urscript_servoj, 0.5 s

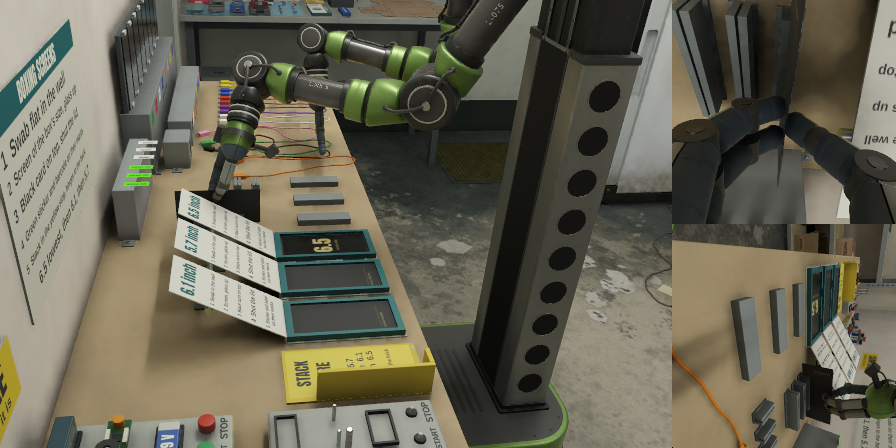R joints 24 -8 106 21 -109 -115, 368 -190 906, -9 89 -45, -5 45 89, 126, tips 0 -86 139, 12 84 140, -12 85 140. L joints -26 21 74 -46 -96 -62, 622 74 880, 34 2 -94, 1 100 3, 0, tips 0 8 145, 12 -6 146, -12 -6 147. Torso joints 692. Base. Camera 590 1213 1463, -15 -85 -50, -99 15 5
servoj([0.4207, -0.1361, 1.8571, 0.3697, -1.9039, -2.0008]) # right
rq_move(0) # right
set_thumb([0.000, -0.086, 0.139]) # right
set_index([0.012, 0.084, 0.140]) # right
set_middle([-0.012, 0.085, 0.140]) # right
servoj([-0.4475, 0.3652, 1.2917, -0.7970, -1.6767, -1.0854]) # left
rq_move(255) # left
set_thumb([0.000, 0.008, 0.145]) # left
set_index([0.012, -0.006, 0.146]) # left
set_middle([-0.012, -0.006, 0.147]) # left
set_torso([0.692])
set_base([0.000, 0.000, 0.0000])

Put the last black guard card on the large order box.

servoj([0.4215, -0.1368, 1.8577, 0.3711, -1.9039, -2.0013]) # right
set_thumb([0.000, -0.085, 0.139]) # right
set_index([0.012, 0.085, 0.140]) # right
servoj([-0.4606, 0.1435, 1.6835, -0.7168, -1.7817, -1.1631]) # left
set_thumb([0.000, 0.001, 0.142]) # left
set_index([0.012, -0.001, 0.144]) # left
set_middle([-0.012, 0.000, 0.144]) # left
set_base([0.000, 0.000, -0.0003])
